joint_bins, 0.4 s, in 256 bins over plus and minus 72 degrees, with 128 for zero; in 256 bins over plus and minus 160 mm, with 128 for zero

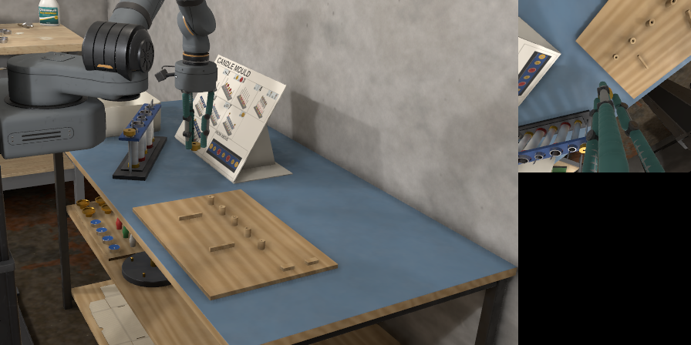R joints 47 -91 46 99 -11 41 36, 447 158 153, 0 0 -100, -4 -100 0, 30. Torso joints 867. Base. Camera -216 -1268 693, 48 80 -37, 87 -50 5

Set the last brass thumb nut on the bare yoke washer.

100 145 135 102 121 151 133 44 128 128 128 128
